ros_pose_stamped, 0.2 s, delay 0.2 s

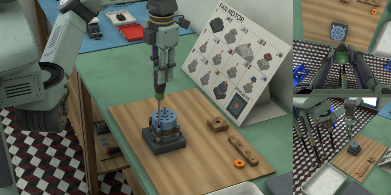R 542 -28 276, 0 0 -100, 20 -98 0, 31. Base. Camera 122 -944 864, 32 77 -55, 92 -38 0
pose: {position: {x: 0.5422, y: -0.0285, z: 0.2763}, orientation: {x: 0.995, y: 0.098, z: 0.001, w: 0.001}}
gripper: {position: 0.0310}
base: {forward: 0.0000, left: 0.0000, turn_left: 0.000}

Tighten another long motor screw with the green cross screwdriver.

pose: {position: {x: 0.5421, y: -0.0309, z: 0.2742}, orientation: {x: 0.927, y: -0.376, z: 0.001, w: 0.001}}
gripper: {position: 0.0220}
base: {forward: 0.0001, left: 0.0000, turn_left: 0.000}
